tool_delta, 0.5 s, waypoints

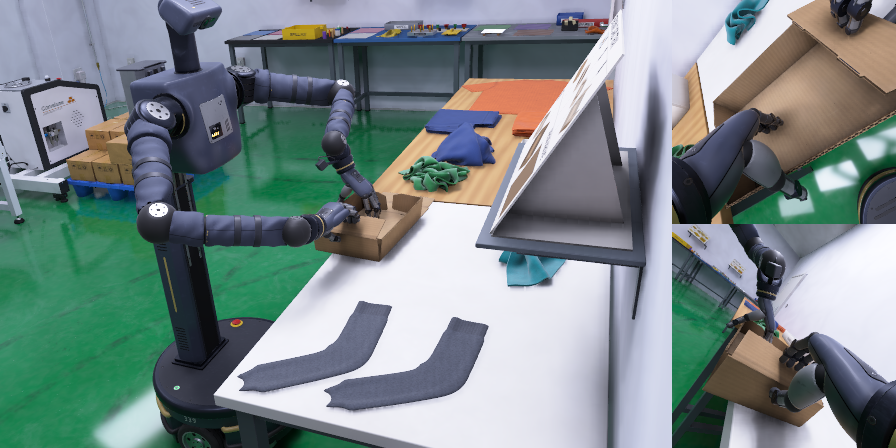R -38 696 1454, 36 77 52, 43 -63 64, 42, tips 15 18 124, 21 76 125, 4 76 125, -13 76 121, -27 78 109. L 0 746 1646, -19 98 10, -86 -21 47, 96, tips 15 12 123, 21 -106 124, 4 -106 125, -12 -107 121, -28 -105 102. Base. Camera 1575, -3 42 91, 100 8 0

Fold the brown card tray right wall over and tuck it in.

R498499505516502499499t501500500i500500500m500499500r500500500l500500500 L498501511495500500500t500500500i500501500m500497500r500500500 B500500500
